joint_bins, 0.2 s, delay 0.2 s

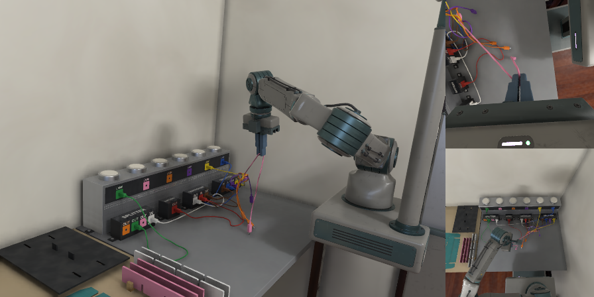R joints -94 76 -112 120 56 97 64, 375 175 309, -3 -19 -98, -99 13 0, 2. Torso joints 586. Camera -155 1229 573, 53 -82 -22, -83 -55 8

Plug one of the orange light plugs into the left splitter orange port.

126 129 128 127 128 129 131 0 128
